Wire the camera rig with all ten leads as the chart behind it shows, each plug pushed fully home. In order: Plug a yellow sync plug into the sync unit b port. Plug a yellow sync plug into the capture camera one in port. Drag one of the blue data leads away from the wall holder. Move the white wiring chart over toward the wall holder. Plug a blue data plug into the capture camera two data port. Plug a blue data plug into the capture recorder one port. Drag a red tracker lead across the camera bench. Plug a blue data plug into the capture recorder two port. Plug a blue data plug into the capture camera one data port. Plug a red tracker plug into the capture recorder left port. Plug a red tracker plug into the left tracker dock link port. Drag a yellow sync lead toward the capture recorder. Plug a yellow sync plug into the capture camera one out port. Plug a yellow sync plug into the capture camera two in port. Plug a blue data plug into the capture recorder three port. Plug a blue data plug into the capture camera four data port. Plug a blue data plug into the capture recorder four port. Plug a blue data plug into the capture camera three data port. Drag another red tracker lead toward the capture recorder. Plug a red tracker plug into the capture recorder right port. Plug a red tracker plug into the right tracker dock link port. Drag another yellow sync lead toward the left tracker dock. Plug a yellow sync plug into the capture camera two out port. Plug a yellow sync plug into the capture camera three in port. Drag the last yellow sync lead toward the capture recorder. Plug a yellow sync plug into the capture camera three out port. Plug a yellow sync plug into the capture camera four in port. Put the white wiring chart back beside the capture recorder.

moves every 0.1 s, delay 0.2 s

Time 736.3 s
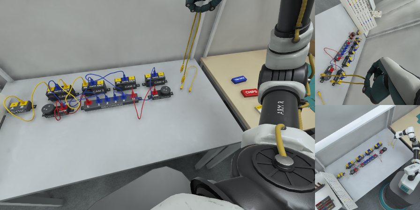C553 R531536363500587550400500499000t518539607i519551608m507545563r490543556l478542551e586562320 E471550

hold
hold
hold
R499498499
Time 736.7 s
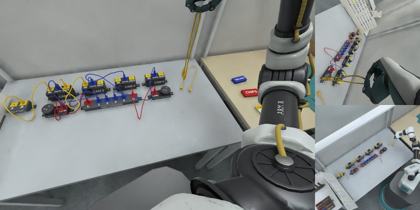C553 R531536363500587550400500499000t518539607i519551608m507545563r490543556l478542551e586562320 E471550

hold
hold
hold
hold
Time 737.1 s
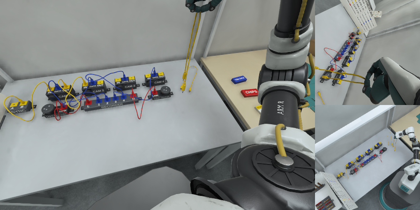C553 R531536363500587550400500499000t518539607i519551608m507545563r490543556l478542551e586562320 E471550

hold
hold
hold
hold
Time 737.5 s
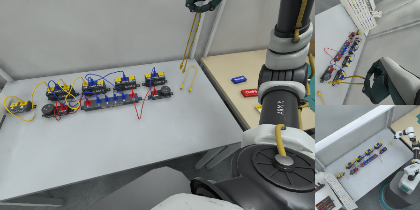C553 R531536363500587550400500499000t518539607i519551608m507545563r490543556l478542551e586562320 E471550

hold
hold
hold
hold
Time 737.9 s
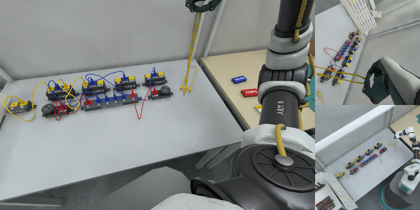C553 R531536363500587550400500499000t518539607i519551608m507545563r490543556l478542551e586562320 E471550

hold
hold
hold
hold
